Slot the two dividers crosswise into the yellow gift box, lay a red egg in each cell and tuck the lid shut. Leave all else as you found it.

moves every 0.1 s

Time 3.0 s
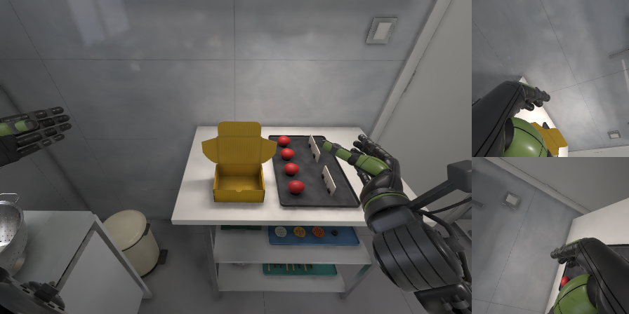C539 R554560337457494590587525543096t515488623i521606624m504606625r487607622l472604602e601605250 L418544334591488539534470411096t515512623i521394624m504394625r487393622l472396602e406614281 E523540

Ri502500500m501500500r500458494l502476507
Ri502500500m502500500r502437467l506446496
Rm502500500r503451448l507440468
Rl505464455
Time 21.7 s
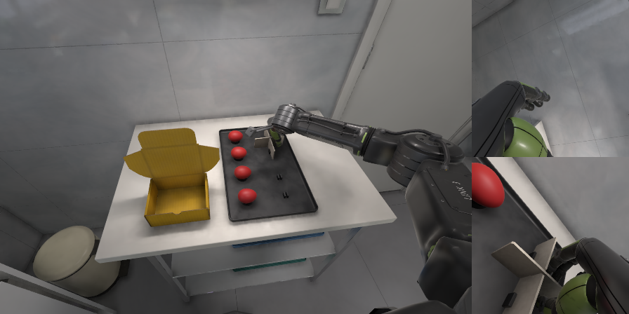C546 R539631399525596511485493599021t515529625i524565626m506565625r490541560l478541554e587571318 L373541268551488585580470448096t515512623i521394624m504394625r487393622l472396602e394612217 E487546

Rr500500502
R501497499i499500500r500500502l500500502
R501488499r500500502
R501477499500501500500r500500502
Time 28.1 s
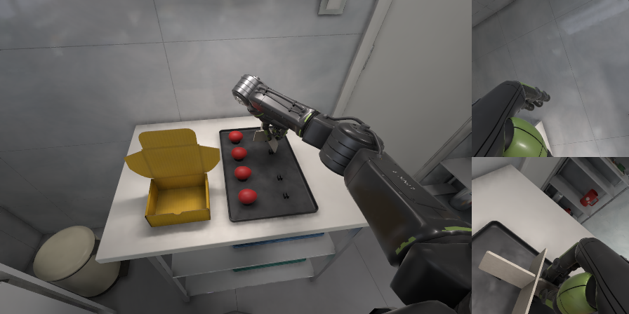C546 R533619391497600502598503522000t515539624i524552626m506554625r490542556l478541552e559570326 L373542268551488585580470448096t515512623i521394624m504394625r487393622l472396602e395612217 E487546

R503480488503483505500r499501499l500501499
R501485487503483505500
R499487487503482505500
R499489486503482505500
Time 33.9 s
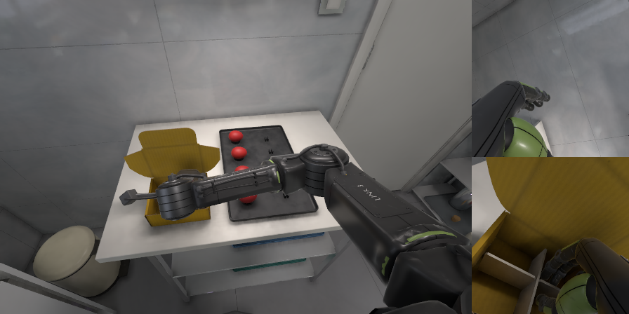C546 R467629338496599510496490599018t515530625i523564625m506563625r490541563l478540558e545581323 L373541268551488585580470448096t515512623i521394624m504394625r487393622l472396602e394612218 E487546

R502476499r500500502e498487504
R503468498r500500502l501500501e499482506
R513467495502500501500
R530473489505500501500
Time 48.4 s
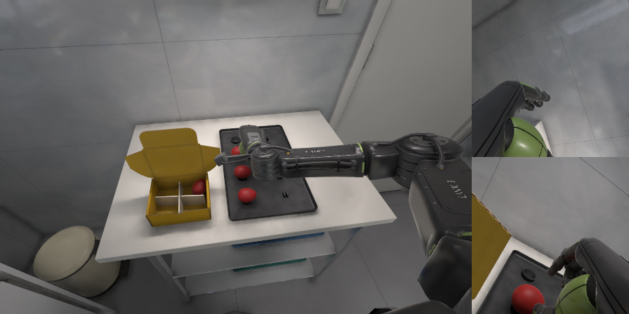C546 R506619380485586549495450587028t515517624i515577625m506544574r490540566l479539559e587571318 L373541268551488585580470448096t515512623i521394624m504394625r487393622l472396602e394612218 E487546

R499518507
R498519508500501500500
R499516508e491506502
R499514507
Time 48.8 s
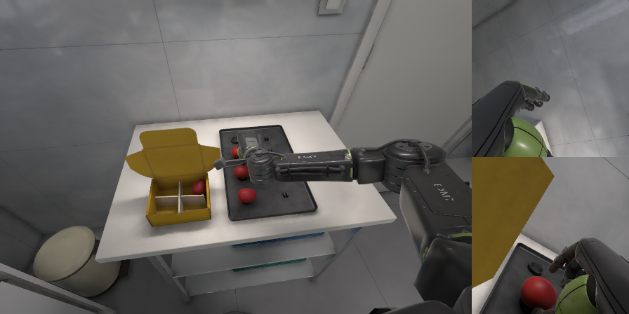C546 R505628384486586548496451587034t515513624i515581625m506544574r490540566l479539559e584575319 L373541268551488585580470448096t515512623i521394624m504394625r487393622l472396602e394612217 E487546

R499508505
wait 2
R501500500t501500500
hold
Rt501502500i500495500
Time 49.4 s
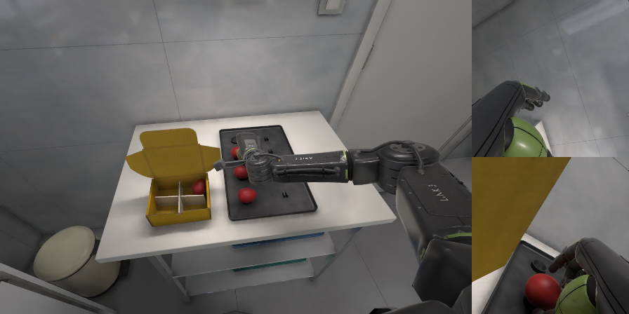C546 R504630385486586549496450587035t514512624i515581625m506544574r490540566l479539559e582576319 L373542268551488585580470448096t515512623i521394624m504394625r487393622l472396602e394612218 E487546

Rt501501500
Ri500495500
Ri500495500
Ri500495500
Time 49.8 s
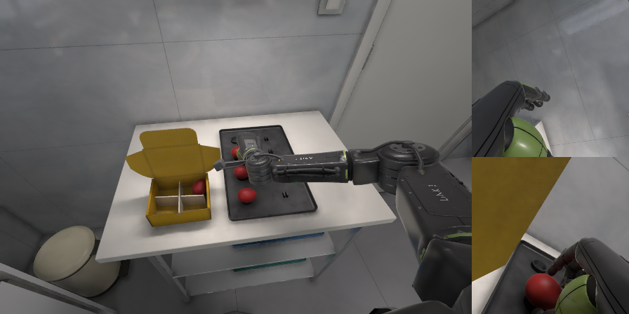C546 R504630385486586548496450587031t514513624i515575625m506544574r490540566l479539559e582576319 L373542268551488585580470448096t515512623i521394624m504394625r487393622l472396602e394612218 E487546

Ri500495500
Ri500495500
Ri500495500
Ri500495500
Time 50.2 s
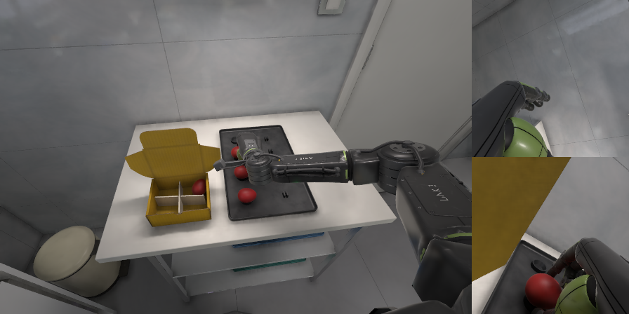C546 R504630385486586549496450587028t515513624i515569626m506544574r490540566l479539559e582576319 L373542268551488585580470448096t515512623i521394624m504394625r487393622l472396602e394612218 E487546

Ri500495500
Rt500503500i500498499
Rt501508500i501495499m500500499r500500499
Rt501511499i501492498m500500497r500500497l500501498
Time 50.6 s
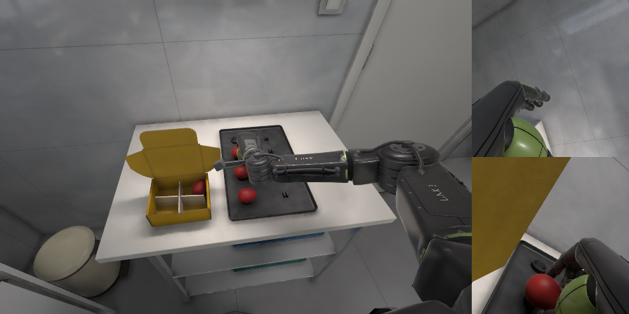C546 R504630385486586549496450587027t514513624i515567625m506544574r490540566l479539559e582576319 L373542268551488585580470448096t515512623i521394624m504394625r487393622l472396602e394612218 E487546

Rt501512499i501491498l501500497
Rt501513498i501488497m500500497r500500497l501501497
Rt501514499m500500497r500500497l501501498
Rm500500497r500500497l500500498
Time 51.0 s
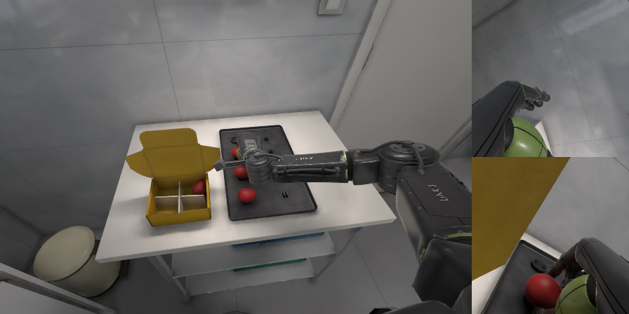C546 R504630385486586549496450587025t514514624i515566625m506544570r490540562l479540556e582576319 L373542268551488585580470448096t515512623i521394624m504394625r487393622l472396602e394612218 E487546

Rm500500497r500500497l500500498
hold
R501491499500499500500m500500497r500501497l500501498
R501477497501498499500
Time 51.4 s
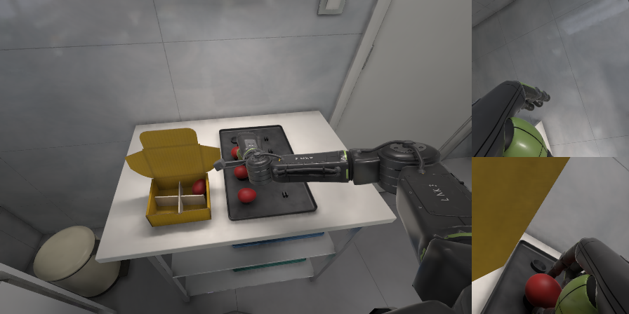C546 R504629385485586548495451587025t515515625i515566625m507544567r490540559l479540553e583575319 L373542268551488585580470448096t515512623i521394624m504394625r487393622l472396602e394612218 E487546

R501468490502494497500t501513498m500500497l500501498e513481500
R502469480503488495500e521479496
R503475475504484494500i502488497m500501498r500501499l500501499e522481493
R502482474504483493500
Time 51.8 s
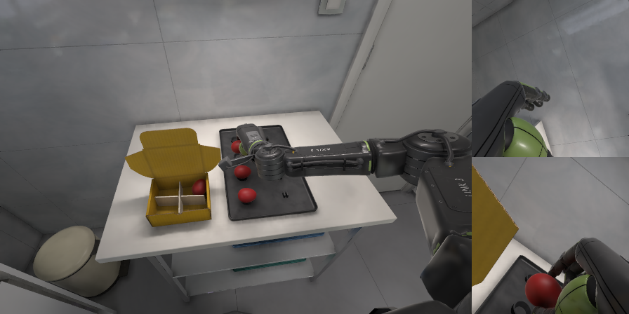C546 R505616378483585550478448582025t515515624i515566625m507544564r490541557l478541551e591567317 L373542268551488585580470448096t515512623i521394624m504394625r487393622l472396602e394612218 E487546

R501488475504483493500
R501492475504483493500r499502499
R500494476503483493500
R499495476503483494500
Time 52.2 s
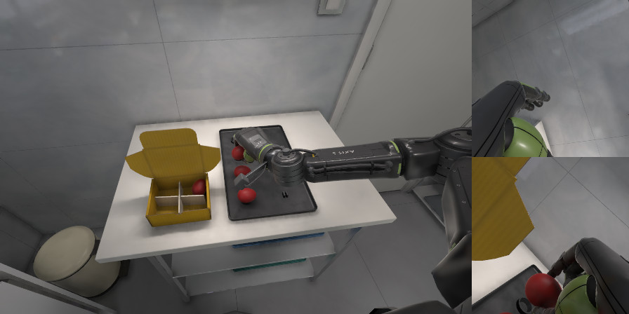C546 R504613368480584550455447572025t515515624i515566625m507545563r490543556l478542551e599563313 L373542268551488585580470448096t515512623i521394624m504394625r487393622l472396602e394612218 E487546

R499496477504483494500
R499497478504483493500
R497497479504483493500e508488495
R495497480504483493500
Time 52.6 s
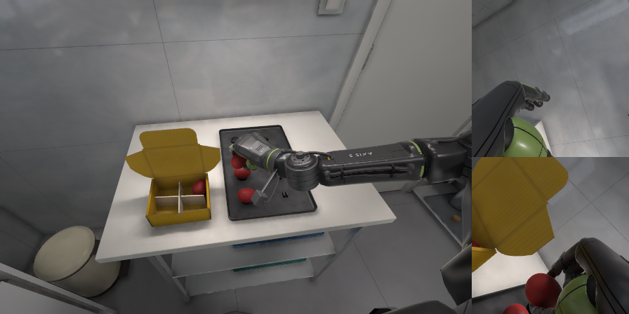C546 R502611357475583549431449551025t515515624i515566625m507545563r490543556l478542551e604559310 L373542268551488585580470448096t515512623i521394624m504394625r487393622l472396602e394612218 E487546

R494497481504483493500
R493498482503483493500
R491499484503484493500
R488499485504483493500
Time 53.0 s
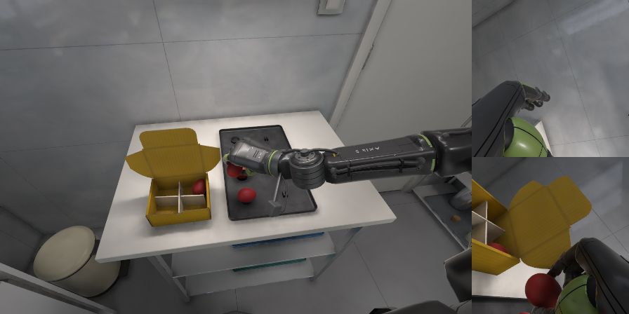C546 R499610349472584547415455528025t515515624i515566625m507545563r490543556l478542551e604554310 L373541268551488585580470448096t515512623i521394624m504394625r487393622l472396602e394612218 E487546

R485499487504483493500
R483499489504483493500
R480499489504483493500
R477499490504484493500
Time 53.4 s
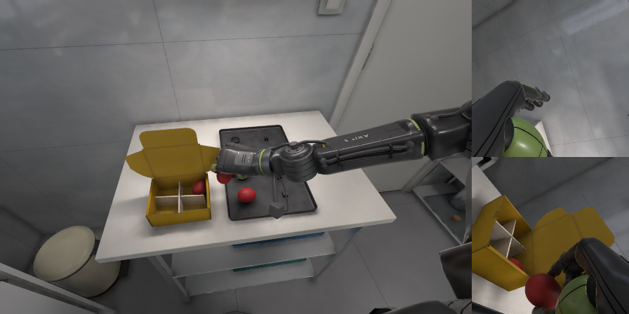C546 R491610344469584545407464502025t515515624i515566625m507545563r490543556l478542551e597546315 L373541268551488585580470448096t515512623i521394624m504394625r487393622l472396602e394612218 E487546

R475499491504484493500
R473499493504483493500
R470499493504483493500
R469499493504483494500
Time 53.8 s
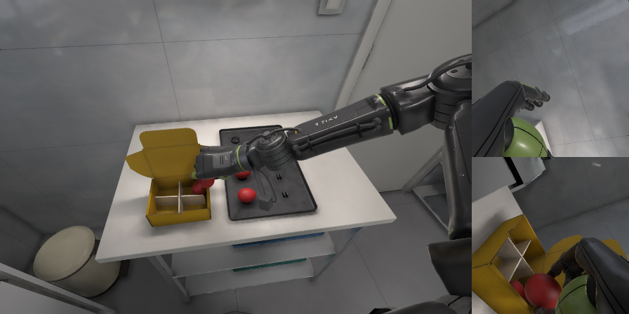C546 R480610341467584542406473479025t515515624i515566625m507545563r490543556l478542551e581536322 L373541268551488585580470448096t515512623i521394624m504394625r487393622l472396602e394612218 E487546

R467499494504483494500
R466500495504483493500
R465501496504484493500
R463501496505484493500
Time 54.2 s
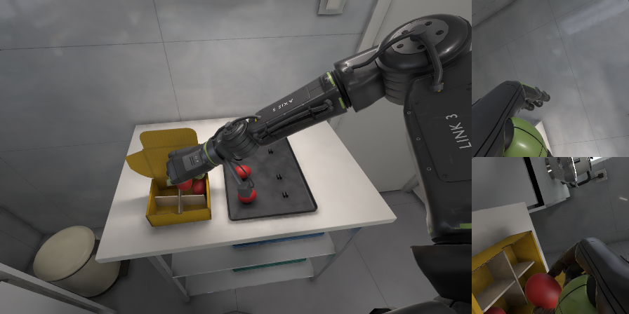C546 R463611338465586538414486451025t515515624i515566625m507545563r490543556l478542551e560527325 L373542268551488585580470448096t515512623i521394624m504394625r487393622l472396602e394612218 E487546

R465503497504485494500
R470506499503487496500e460504499
R480506501502492497500e474508500
R492502501501497499500e488504500
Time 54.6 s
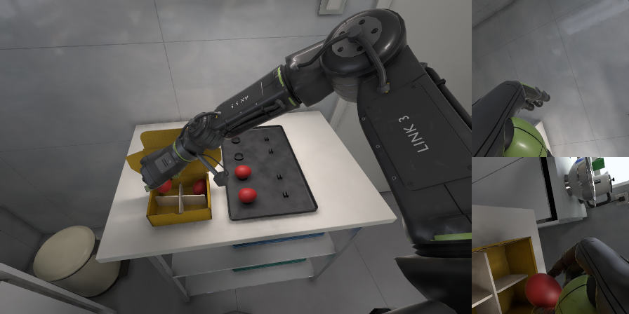C546 R449614338465587535424495435025t515515624i515566625m507545563r490543556l478542551e542527324 L374542268551488585580470448096t515512623i521394624m504394625r487393622l472396602e395612218 E487546

hold
hold
hold
R502507506
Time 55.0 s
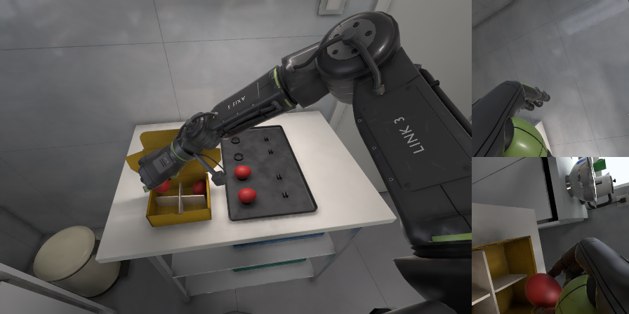C546 R449614338464586535425495434025t515515624i515566625m507545563r490543556l478542551e542527324 L373542268551488585580470448096t515512623i521394624m504394625r487393622l472396602e395612218 E487546

R502515513
R502519511
R502519505
R501518501
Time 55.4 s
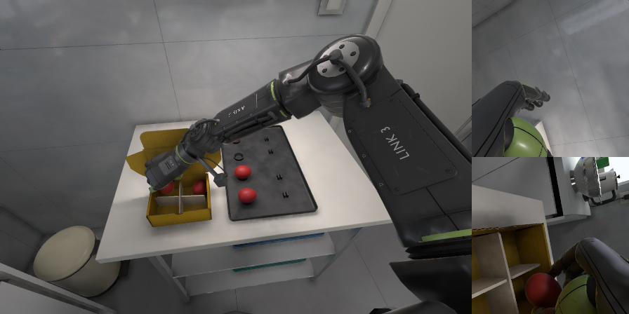C546 R449622342464587535425495434025t515515624i515566625m507545563r490543556l478542551e541535326 L373542268551489585580470448096t515512623i521394624m504394625r487393622l472396602e395612217 E487546

R501516500
R500514501
R500512502
R500506501
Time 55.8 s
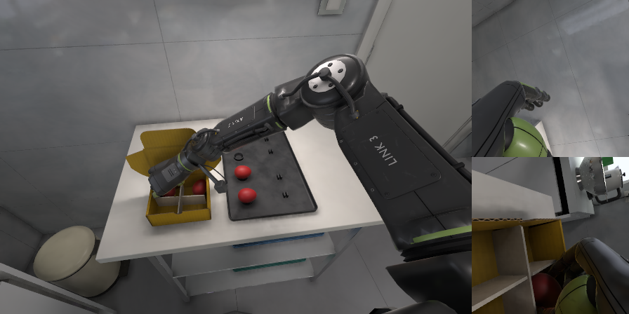C546 R449630343464587535425495435025t515515624i515566625m507545563r490543556l478542551e540541327 L373542268551488585580470448096t515512623i521394624m504394625r487393622l472396602e395612218 E487546

R501501500
hold
hold
R502499501t500509499i502491498
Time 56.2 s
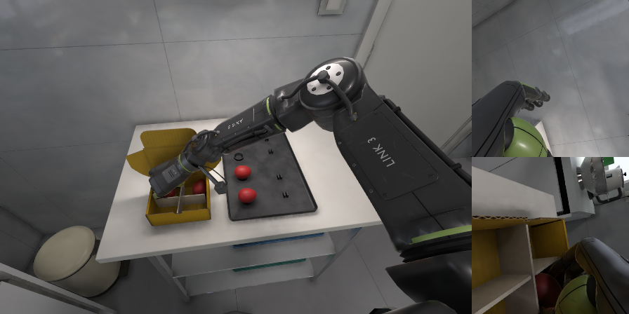C546 R449630343464586535425495435025t515515624i515566625m507545563r490543556l478542551e540542327 L373542268551488585580470448096t515512623i521394624m504394625r487393622l472396602e395612218 E487546

R504497502t500503500i501497500
R504489500t500499500i500501500
R503479497t500497500i499503500
R505469494500502501500t500497500
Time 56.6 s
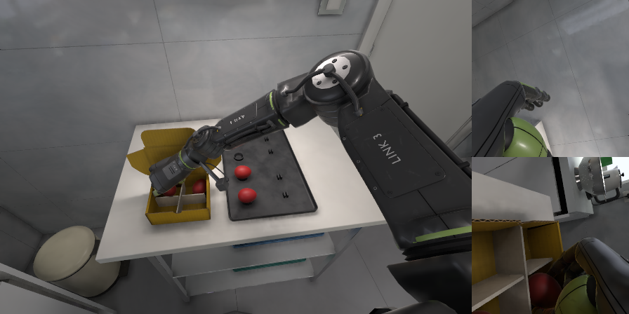C546 R450626344464586535425495435028t515513624i515569626m507545563r490543556l478542551e541538327 L373542268551488585580470448096t515512623i521394624m504394625r487393622l472396602e395612217 E487546

R509465491499506502500i500502500
R515471486498511505500t500502500i500506500m500499505r500498504l501498502
R520481483498515507500t500506500m500500506r500499504l501498503
R523489483498516507500m500500506r500498507l501498506
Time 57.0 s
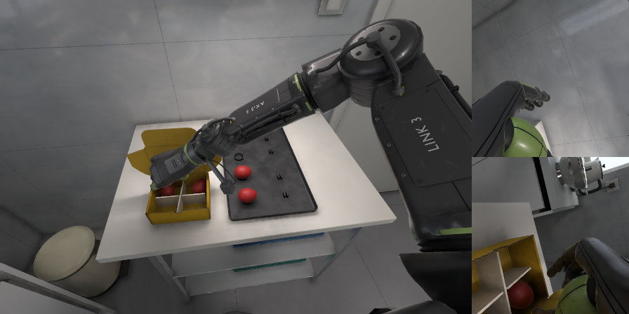C546 R456614339464585539416489447030t515514625i515574626m507544567r490542559l479540553e553529326 L374542268551488585580470448096t515512623i521394624m504394625r487393622l472396602e395612218 E487546

R522492484498517507500m500500506r500500504
R521494485497517507500r500500503
R521495486497517508500m500499503r500500502l500500502
R521496487498517508500r500500502l500500502
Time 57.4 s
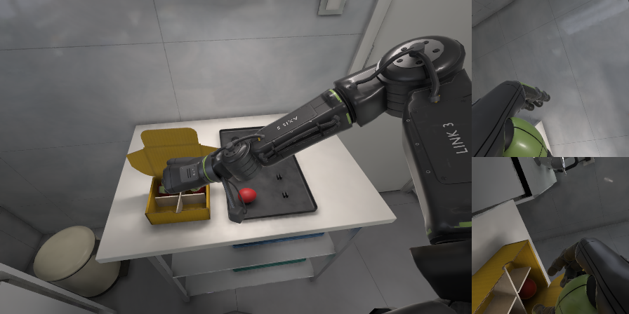C546 R463611333466583544407479468027t515518625i515575626m507544573r490541563l479539558e568536326 L373542268551488585580470448096t515512623i521394624m504394625r487393622l472396602e395612218 E487546

R521496489498517507500
R520496492497517507500r500499501e521521497
R520497495497516508500m500500501r500499501e520520496
R519497497497516508500e519520496
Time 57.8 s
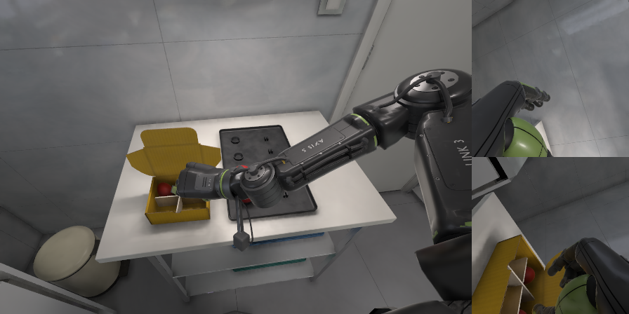C546 R473609329470581550406466497026t515518625i515575626m507543574r490540565l479539559e579546324 L373542268551488585580470448096t515512623i521394624m504394625r487393622l472396602e395612218 E487546

R519496500497517507500
R519498504496517507500
R518498506496516508500
R518498509496516508500
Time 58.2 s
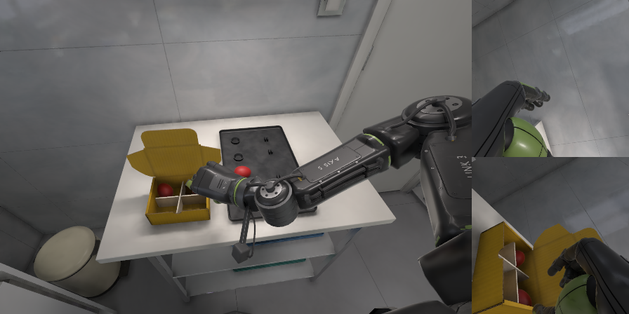C546 R481609330474581553413457523026t515518625i515576626m507543574r490540566l479539559e585555322 L373542268551488585580470448096t515512623i521394624m504394625r487393622l472396602e395613218 E487546

R518498512496517508500
R517498513496517508500e509511496
R517499515496516508500e508508496
R516499516496516508500e507509496
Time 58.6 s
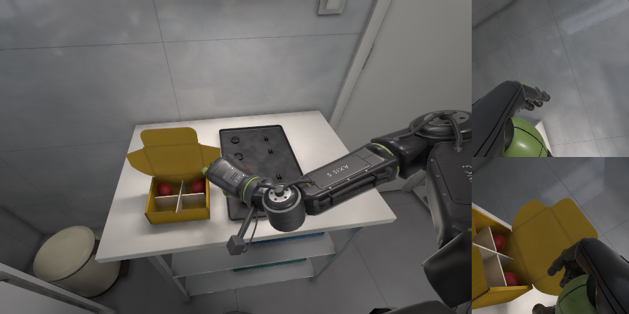C546 R489608336477581553428449547027t515518625i515576626m507543574r490540566l479539559e590559319 L373541268551488585580470448096t515512623i521394624m504394625r487393622l472396602e394612218 E487546

R516499517495516508500e505507496
R516501517495516508500
R517502516495516508500
R517502516495516508500
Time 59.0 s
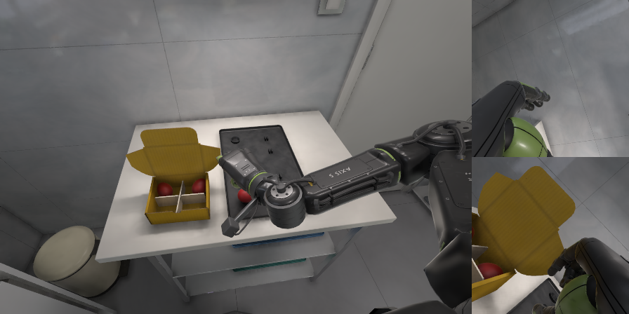C546 R496608344480583552448446567027t515518625i515576626m507543574r490540566l479539559e592563317 L373541268551488585580470448096t515512623i521394624m504394625r487393622l472396602e394612218 E487546

R516502516496516508500
R516504516496516507500
R516506517495516507500e499506499
R516509517495517508500e498506500
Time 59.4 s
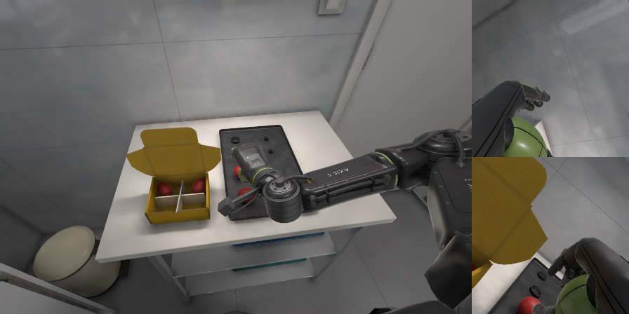C546 R502610350483584551470446579027t515518625i515576626m507543574r490540566l479539559e593567316 L373541268551488585580470448096t515512623i521394624m504394625r487393622l472396602e394612218 E487546

R514512517496516508500e497508500
R511517516496512506500
R507518513497508504500
R504512507499504502500
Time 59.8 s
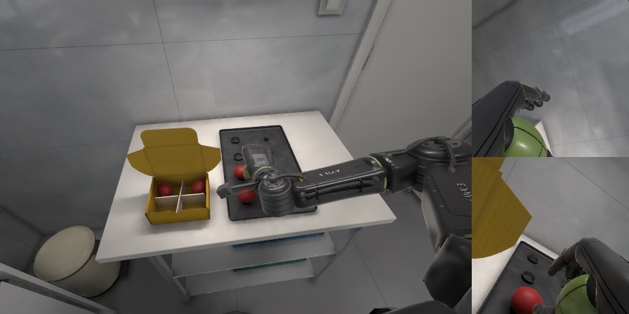C546 R508618358485586548494450587027t515518625i515576626m507543574r490540566l479539559e592571316 L373542268551488585580470448096t515512623i521394624m504394625r487393622l472396602e395612218 E487546

hold
hold
hold
R500507502500499500500t500495500i500506500
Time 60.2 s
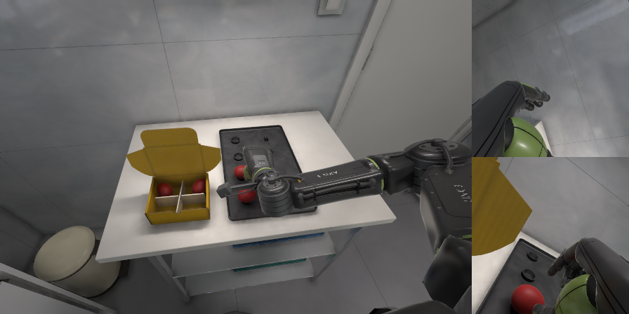C546 R508619359485586549495450587027t515518625i515576626m507543574r490540566l479539559e592572316 L373542268551488585580470448096t515512623i521394624m504394625r487393622l472396602e395612218 E487546

R499516505500498500500
R499519507500497500500
R499518508
R499515507e495504502
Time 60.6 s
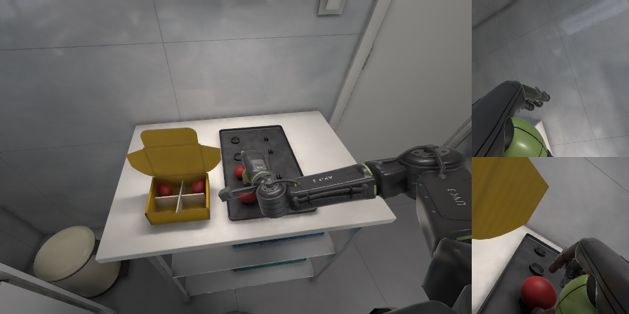C546 R507628362484586548492451587034t515513625i515581626m507543575r490540566l479539559e591575315 L373542268551488585580470448096t515512623i521394624m504394625r487393622l472396602e394612218 E487546

R499511505
R500504503
R501501500
hold
Rt500499500
hold
Rt500499500
R501500500
hold
Rt500498500
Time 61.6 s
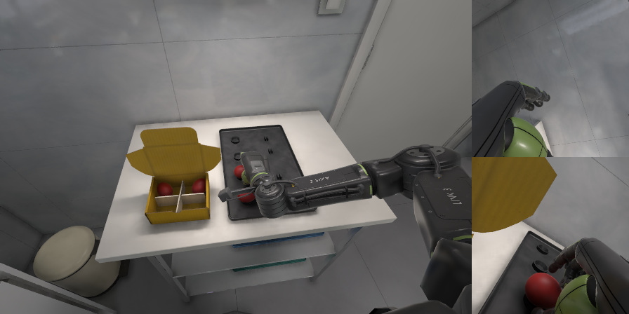C546 R507630363484586548492450587034t515513624i515581626m507543575r490540566l479539559e590575316 L373541268551488585580470448096t515512623i521394624m504394625r487393622l472396602e394612218 E487546

R500501501
hold
R501501500
Rt500504500i500495499
Rt500505500
Ri500495500
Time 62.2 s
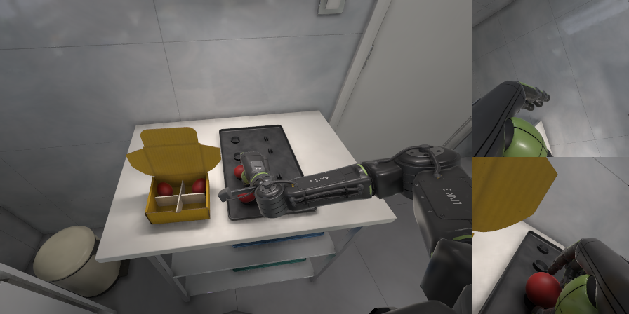C546 R507630363484586548492451587030t515515624i515577625m507543575r490540566l479539559e590575316 L373541268551488585580470448096t515512623i521394624m504394625r487393622l472396602e394612218 E487546

R501500501501500500500t500499500i500496500
Ri500495500
Rt500498500i500495500
Ri500496500
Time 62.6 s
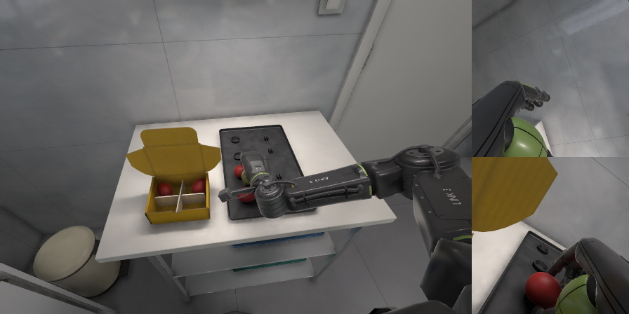C546 R507630363484586548492450586028t515514624i515571625m507543574r490540566l479539559e590575316 L373541268551488585580470448096t515512623i521394624m504394625r487393622l472396602e394612218 E487546

Ri500495500
Ri500495500
Ri500498500
Rt500506500i501497499m500500499
Rt500510499i501493498m500500497r500500498l500500498
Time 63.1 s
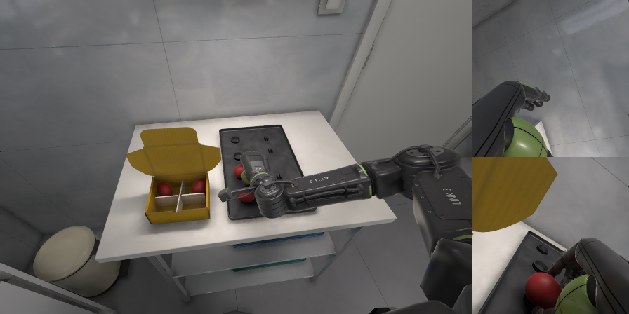C546 R507630363484586548492450586027t515514624i515569626m507543574r490540566l479539559e590575316 L373541268551488585580470448096t515512623i521394624m504394625r487393622l472396602e394612218 E487546

Rt500511499i501492498r500500497l501500497
Rt501512499i501490498m500500497r500500497
R500499500m500500497r500500497l501501497
Rt501513499i502489498m500500497r500500497
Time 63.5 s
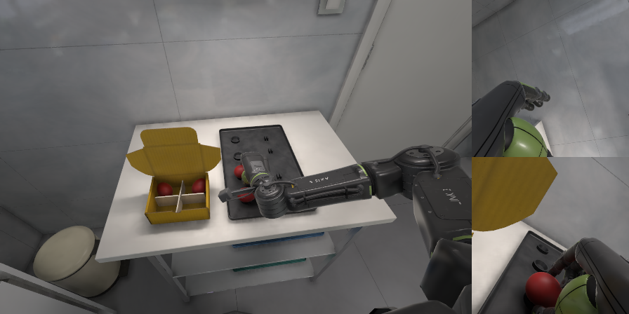C546 R507630363484586548492450586024t515516624i515568625m507544570r490540562l479539556e590575316 L373541268551488585580470448096t515512623i521394624m504394625r487393622l472396602e394612218 E487546

Rt501512498m500500497r500500497l500500498
R500492500m500500497r500501497l500500498
R500479498500499500500t501511498i501490497m500500497l500501498
R497468492499496499500t500507499i500494498m500500497r500501498l500501498e507481502
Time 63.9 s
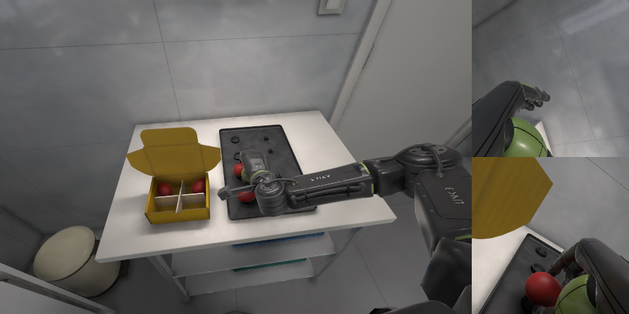C546 R507627363484586548492450586024t515517624i516568625m507544567r490541559l479540553e590574316 L373541268551488585580470448096t515512623i521394624m504394625r487393622l472396602e394612218 E487546

R492463482497491498500t501505500i500496499m500501498r500501499l500501499e506475503
R487468474495487496500m500501500r500501500
R484477470494485495500m500500501l500500501
R482485470494484496500t500505499m500500502r500500501
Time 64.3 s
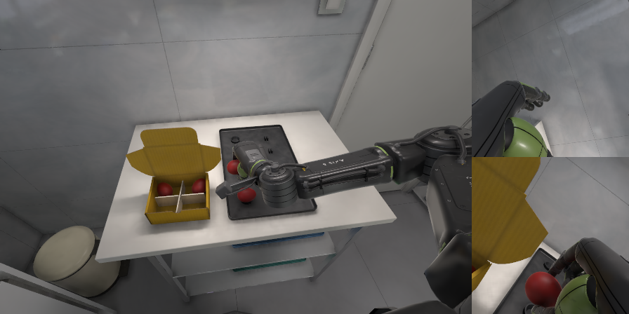C546 R501613352480590539474457586025t516516625i515569625m507544565r490542558l478541552e592564317 L373541268551488585580470448096t515512623i521394624m504394625r487393622l472396602e394612218 E487546

R480490471494484496500
R477493473494484496500t500506499i501494499l501500501
R475495476494484496500t500505500i500495499e486487509
R472497478494484496500r500500501e481485511
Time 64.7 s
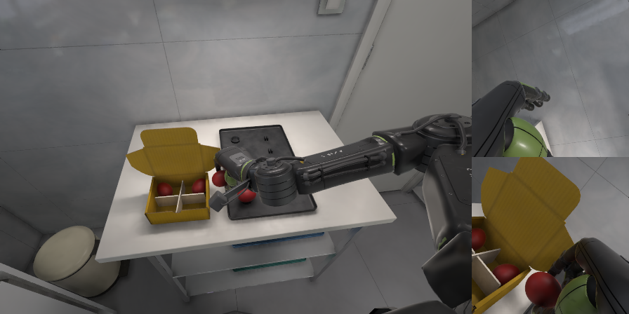C546 R490610340478594526451467580025t515516624i515568625m507544566r490542559l479541554e588559320 L373541268551488585580470448096t515512623i521394624m504394625r487393622l472396602e394612218 E487546

R470497482494484495500t500507500i500494499
R469498485493484495500t500508499i501493499m500500499r500500499l500500499
R467499488493484496500t500509498i501491498m500500498r499501498
R466500491493484496500t501510499i502490498m500500498l500501498
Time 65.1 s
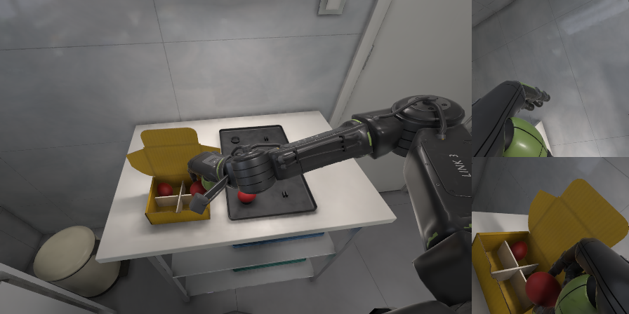C546 R476610333480597511430478568024t515517624i515568625m507544565r490542558l479541553e578554325 L373542268551488585580470448096t515512623i521394624m504394625r487393622l472396602e395612218 E487546

R465500494493485496500t501511498i502489497m500501498r500501498e467484509 Le500501500
R465500496493485496500i502489497e464483507
R465502496493484496500l500500499e462484505
R468505497494486497500m500500499
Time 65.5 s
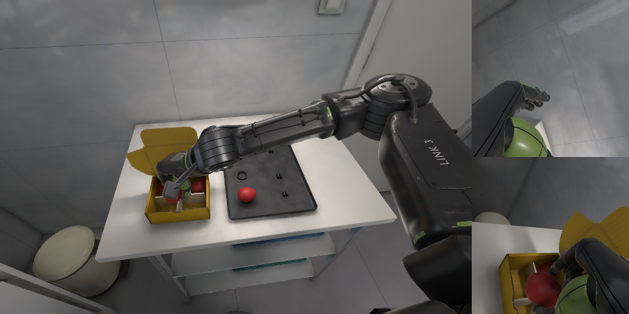C546 R460610330486599496415490551024t515517624i515568625m507545564r490543557l478542551e562547328 L373541268551488585580470448096t515512623i521394624m504394625r487393622l472396602e394612217 E487546

R475508498495490498500
R484508498497493498500
hold
Rt500510499i501491498r500501499
